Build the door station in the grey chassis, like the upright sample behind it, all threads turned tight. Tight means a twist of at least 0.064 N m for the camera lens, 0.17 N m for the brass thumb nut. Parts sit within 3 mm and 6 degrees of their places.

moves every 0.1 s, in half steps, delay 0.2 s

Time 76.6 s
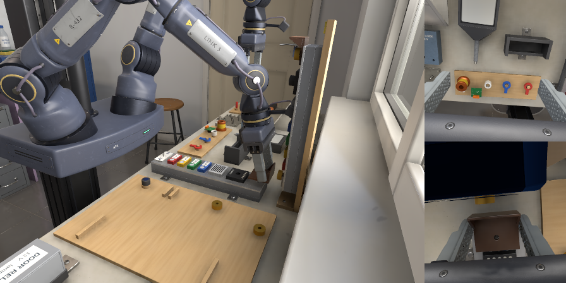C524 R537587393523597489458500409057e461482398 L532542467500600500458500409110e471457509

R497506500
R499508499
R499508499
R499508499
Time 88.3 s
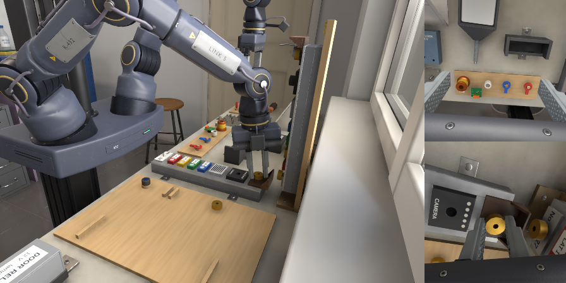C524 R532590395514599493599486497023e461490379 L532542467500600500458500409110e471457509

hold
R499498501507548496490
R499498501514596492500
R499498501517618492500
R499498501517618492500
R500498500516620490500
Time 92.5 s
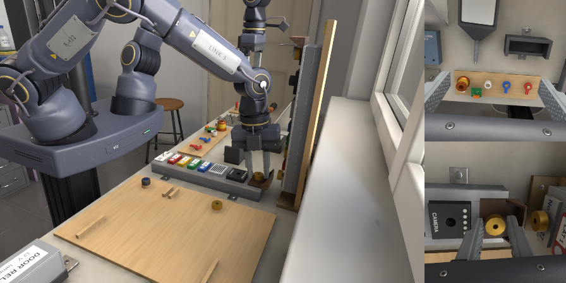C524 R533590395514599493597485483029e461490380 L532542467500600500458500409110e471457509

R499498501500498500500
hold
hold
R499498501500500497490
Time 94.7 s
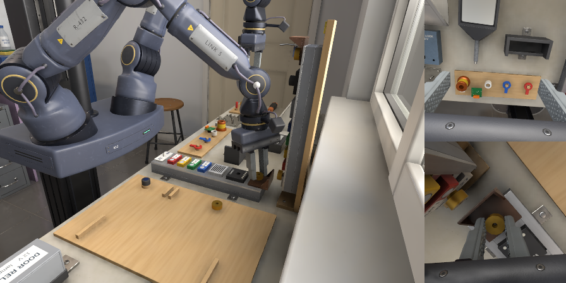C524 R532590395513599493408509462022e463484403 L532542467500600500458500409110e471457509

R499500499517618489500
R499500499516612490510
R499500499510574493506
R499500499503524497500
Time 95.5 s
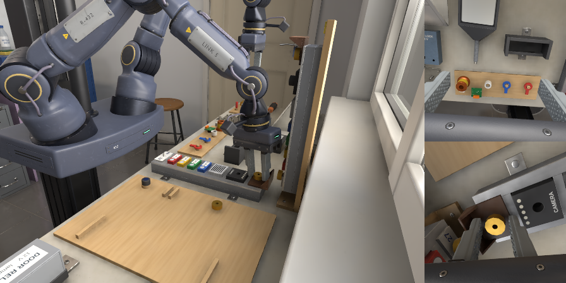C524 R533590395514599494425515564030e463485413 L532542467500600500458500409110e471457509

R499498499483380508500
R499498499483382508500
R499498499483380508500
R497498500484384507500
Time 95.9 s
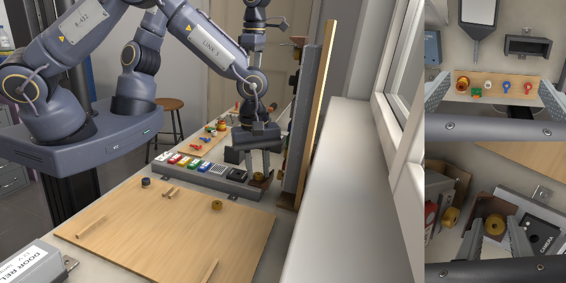C524 R532590395514599493402513484029e463484405 L532542467500600500458500409110e471457509

R497498500483380508500
R497498500483380508500
R499498499483382508500
R499498499483382508500
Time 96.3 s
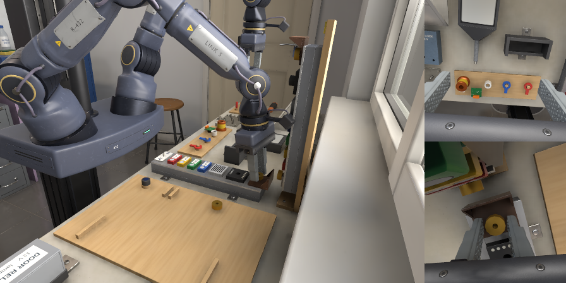C524 R532590395514599494448502414029e462484397 L532542467500600500458500409110e471457509

R499498499484382507500
R497500500484384507500
R497500500483382508500e498518460
R499500501483382508500
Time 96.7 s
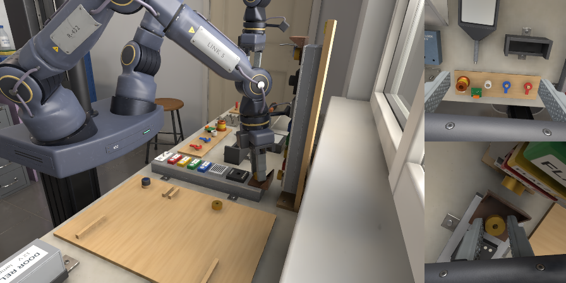C524 R533590395514599494531489406029e461486389 L532542467500600500458500409110e471457509

R497498500483380508500
R497498500484390507488
R497498500490426504500
R499500501496468501500
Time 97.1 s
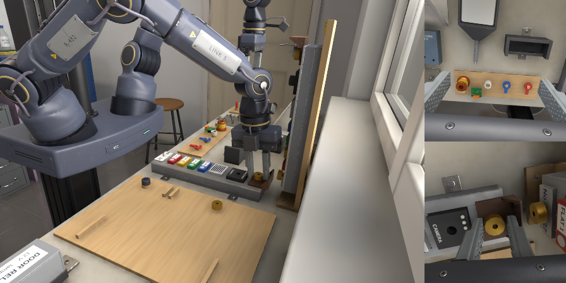C524 R533590395514599493592485463029e461489381 L532542467500600500458500409110e471457509

hold
R499498501
R499498501500500500500
hold
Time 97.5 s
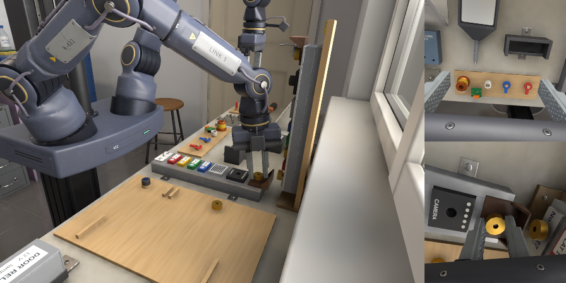C524 R532590395514599493599486496023e461490379 L532542467500600500458500409110e471457509

R499498501500500500490
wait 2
R499498501507548496500
R499498501514594492500
R499498501517616489500
R500498500516618490500
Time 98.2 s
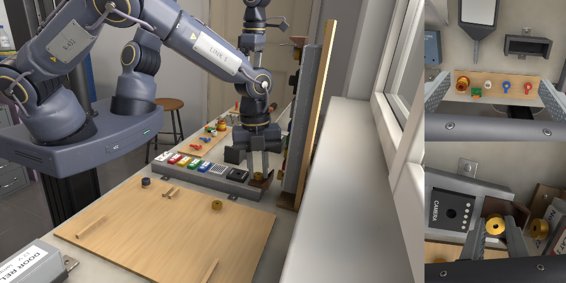C524 R532590395513599493598486484023e461490380 L532542467500600500458500409110e471457509

R500500500516620490500
R500500500516620490500
R500500500517620489500
R500500500517622489500
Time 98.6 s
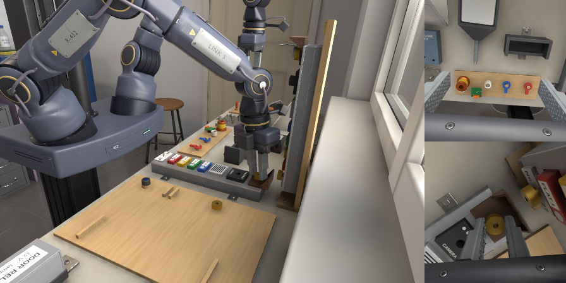C524 R532590395513599493552488415023e461487386 L532542467500600500458500409110e471457509

R500500500517620492500
R500500500517620492500
R500500500517616492500
R500498500519618490500
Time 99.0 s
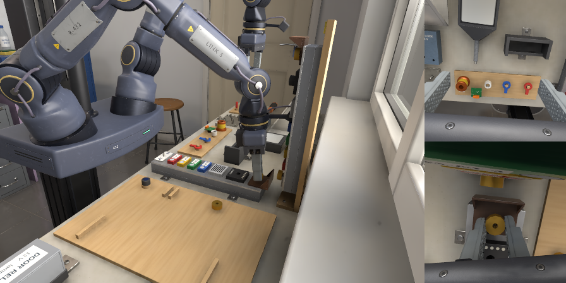C524 R532590395514599493468498405022e462485394 L532542467500600500458500409110e471457509

R499498499519620490500
R499500499519622488500
R499500499517618489500
R499500499517620489500
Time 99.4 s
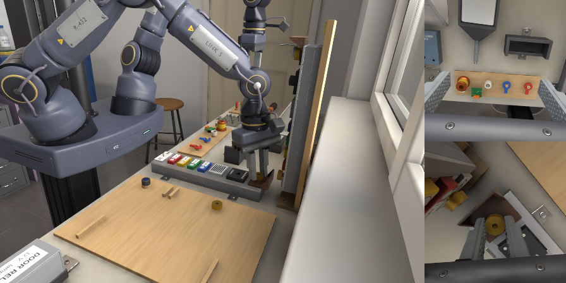C524 R532590395513599493408509463022e463484403 L532542467500600500458500409110e471457509

R499500499516618490500
R499500499516612490510
R499500499510576493506
R499500499501522496500
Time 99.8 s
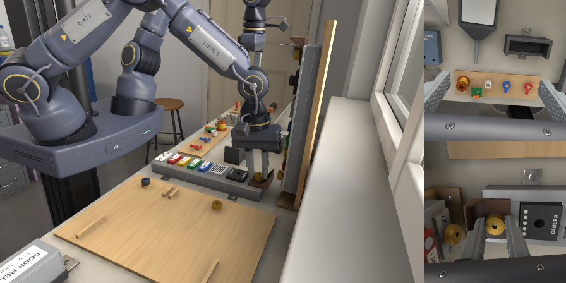C524 R532590395513599494412514546023e463485411 L532542467500600500458500409110e471457509

R497500500493460501500
R499498501487410504500e496492462
R499498499484384507500
R499498499483378508500
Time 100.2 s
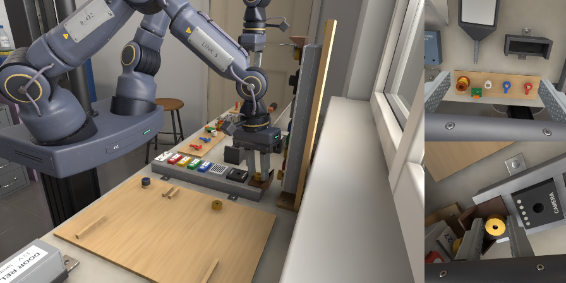C524 R533591395514599493425515564029e463485413 L532542467500600500458500409110e471457509

R497498500481380507500
R497498500483382505500
R497498500484384507500
R499498499483382508500
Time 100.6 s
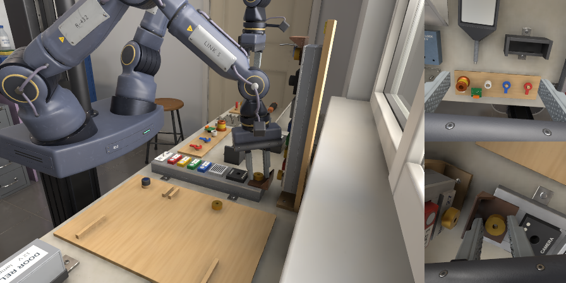C524 R533590395514599493402513483029e463484404 L532542467500600500458500409110e471457509

R499498499483380508500
R499498499483382508500
R497498500483382508500
R497498500483380508500
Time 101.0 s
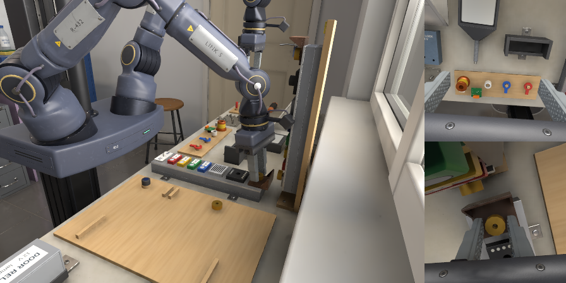C524 R533590395514599494448502414029e462484396 L532542467500600500458500409110e471457509

R497498500483382508500
R499498499483382508500
R499500501483380508500
R497500500484380507500
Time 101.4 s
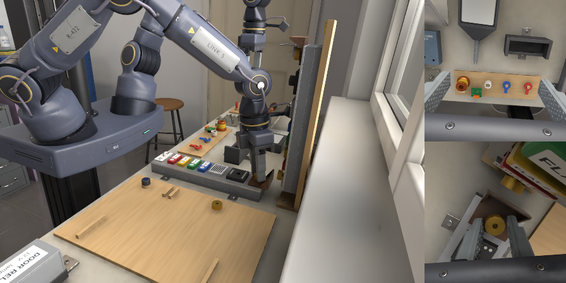C524 R533590395514599493531489405029e461486388 L532542467500600500458500409110e471457509

R497500500483380508500
R499498499484388507488
R499498501490426504500
R497498500496468501500
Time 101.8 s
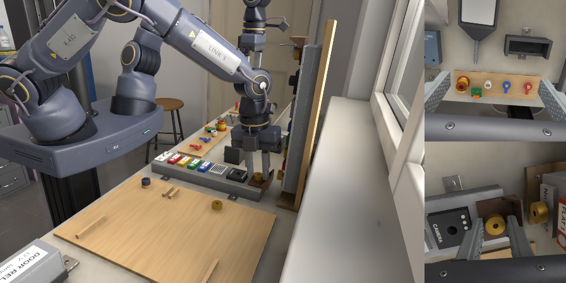C524 R532590395514599494592485463029e461489381 L532542467500600500458500409110e471457509

hold
hold
hold
R500498500500500500490
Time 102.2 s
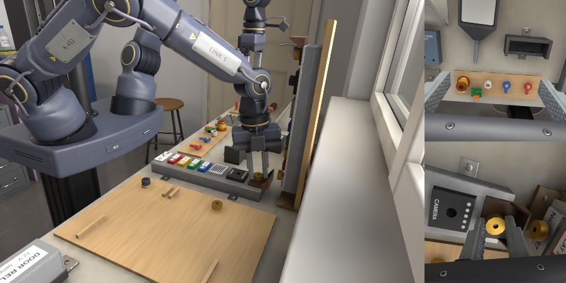C524 R532590395514599494599486496023e461490379 L532542467500600500458500409110e471457509

hold
hold
R499498501506548494500
R499500501513596490500
R499500501516616490500
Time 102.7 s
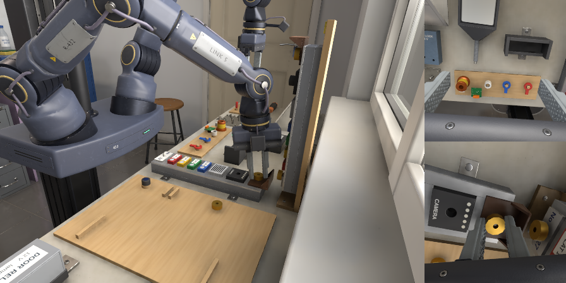C524 R532590395513599494599486493023e461491379 L532542467500600500458500409110e471457509

R500500500519618490500
R500500500516618490500
R500500500516620490500
R500500500516618490500
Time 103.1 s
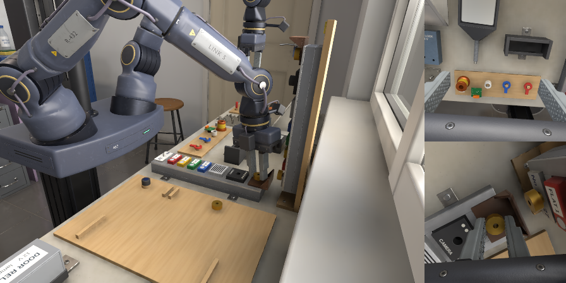C524 R532590395513599494560487421023e461488385 L532542467500600500458500409110e471457509

R500500500517618489500
R499500499517620492500e504494530
R499500499517620492500
R499500499517620492500
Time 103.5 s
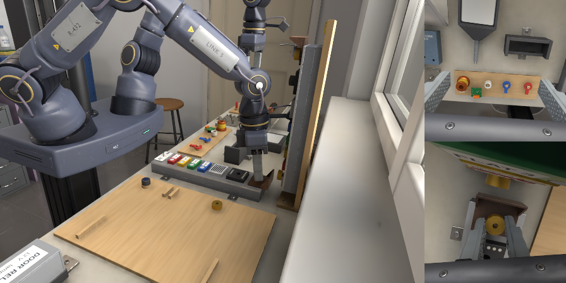C524 R532590395514599493479496402022e462485392 L532542467500600500458500409110e471457509

R500498500519620490500
R500498500519620490500
R499500499519620488500
R499500499516618488500
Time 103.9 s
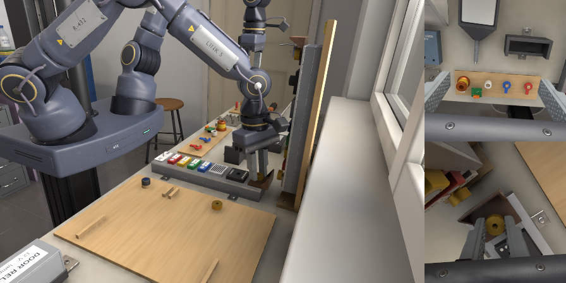C524 R532591395513599493412508453022e463484400 L532542467500600500458500409110e471457509

R499500499517618489500
R497500500516618490500
R499500499516610490510
R499500499510574493506
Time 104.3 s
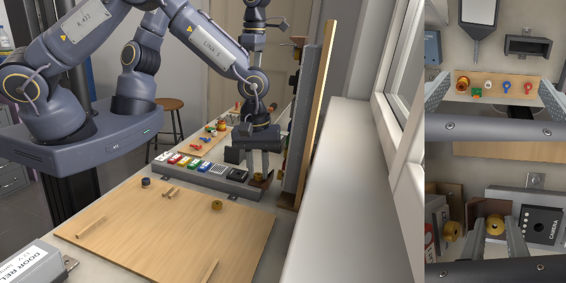C524 R532590395513599494408515537023e463484409 L532542467500600500458500409110e471457509

R499500499501522496500
R499500499493458501500
R499498501487410504500
R497498500484386507500
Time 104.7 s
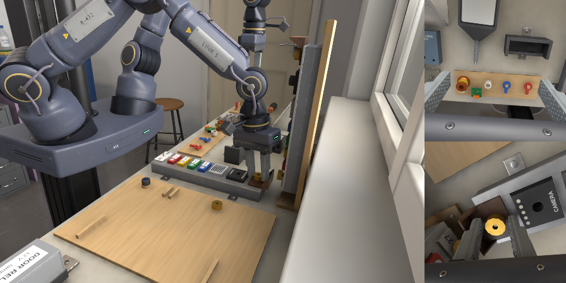C524 R533591395514599493429515569029e464485414 L532542467500600500458500409110e471457509

R497498500483380508500
R499498499483380508500
R499498499484380507500
R497498500484380507500
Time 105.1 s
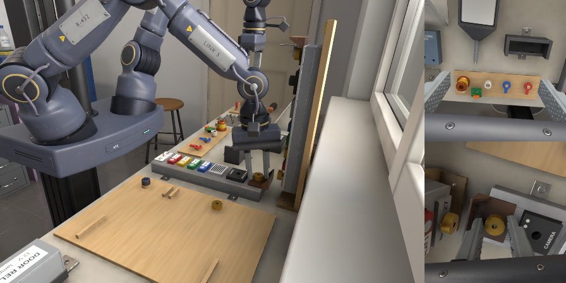C524 R533591395514599493401514496029e463484407 L532542467500600500458500409110e471457509

R497498500483382508500
R499498501483380508500
R500498500483380508500
R499498499483380508500
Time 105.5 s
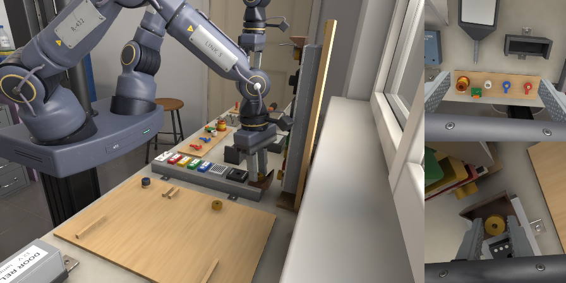C524 R532591395514599493439503421029e462484398 L532542467500600500458500409110e471457509

R497498500484382507500
R497498500484380507500
R497500500483382508500e497516459
R497500500481380507500
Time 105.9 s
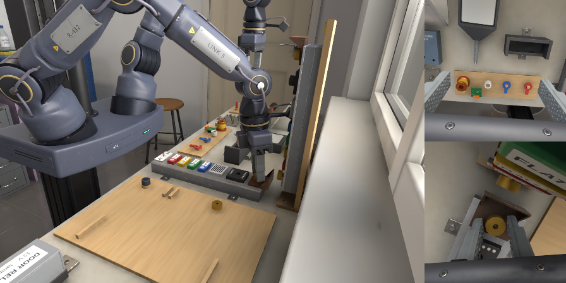C524 R533590395514599494520491402029e462486390 L532542467500600500458500409110e471457509

R499498499484382507500
R497498500483382508500
R499498499484390507488
R497500500490428504500
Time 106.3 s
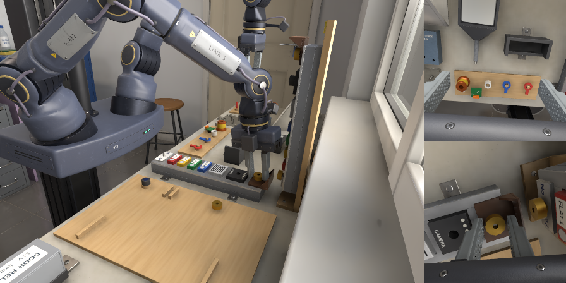C524 R533590395514599494587485454029e461489382 L532542467500600500458500409110e471457509

R497500500496468501500
hold
R499498501
hold
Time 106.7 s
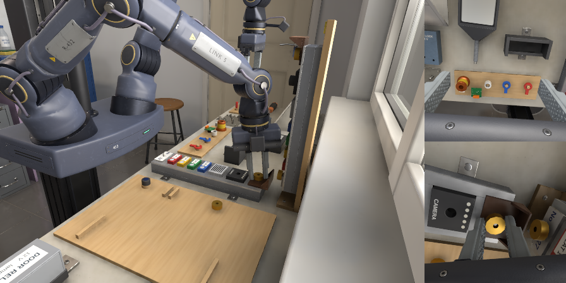C524 R532591395514599493599486496023e461491378 L532542467500600500458500409110e471457509

hold
R499498501500500500490
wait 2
R499498501507548496500
R499498501514596492500
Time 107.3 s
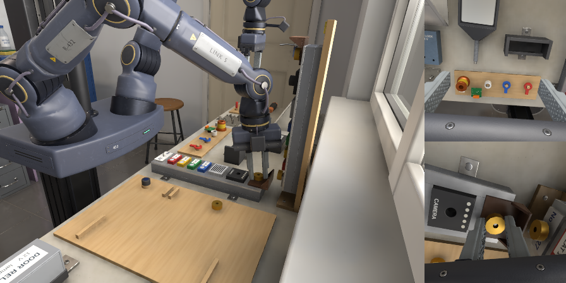C524 R532591395513599493599486496023e461491378 L532542467500600500458500409110e471457509

R499498501516616490500
R499498501517620489500
R499498501516618490500
R500498500516620490500
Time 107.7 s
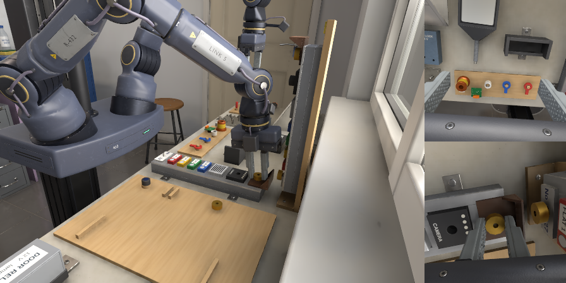C524 R532591395513599493582485445023e461489382 L532542467500600500458500409110e471457509

R500498500516618490500
R500500500517620489500
R500500500517620492500
R500500500517620492500
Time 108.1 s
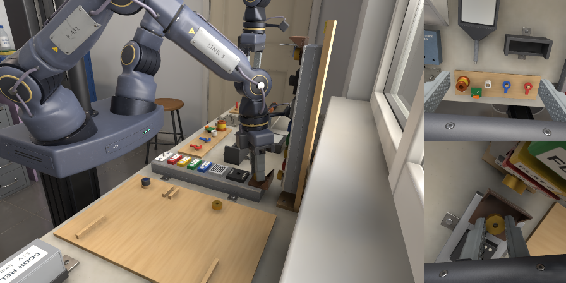C524 R532591395514599493511492401022e462486390 L532542467500600500458500409110e471457509

R500498500517620492500
R500498500517618489500
R499498499517620489500
R499500499519620488500
